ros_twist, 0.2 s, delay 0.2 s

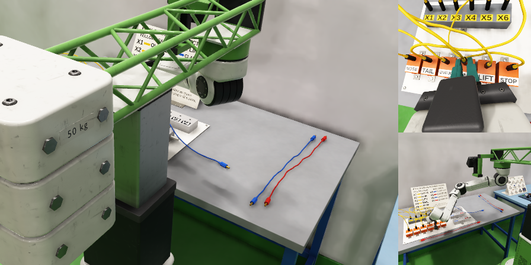R 467 647 930, 70 17 -69, 25 -97 1, 15. Base. Camera -712 -485 1813, 76 39 -53, 50 -86 8

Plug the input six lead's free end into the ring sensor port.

twist: {linear: {x: 0.000, y: -0.001, z: -0.020}, angular: {x: 0.02, y: -0.02, z: 0.00}}
gripper: {position: 0.000}
cmd_vel: {linear: {x: 0.000, y: 0.000}, angular: {z: 0.00}}
